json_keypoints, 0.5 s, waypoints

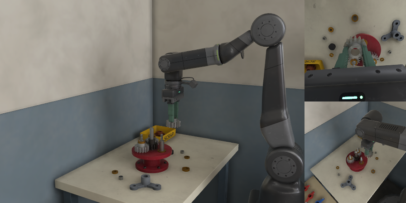R 481 -86 1015, 0 0 -100, 8 100 0, 31. Base. Camera 103 1085 1347, 36 -91 -21, -93 -37 -1
{"arm": {"points": [481.2, -85.8, 1134.5, 478.7, -111.8, 1014.7, 482.9, -60.8, 1014.4]}, "base": [0.0, 0.0, 0.000]}

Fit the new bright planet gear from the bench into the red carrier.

{"arm": {"points": [520.6, -58.1, 1090.7, 519.6, -68.9, 970.7, 521.0, -48.5, 970.6]}}
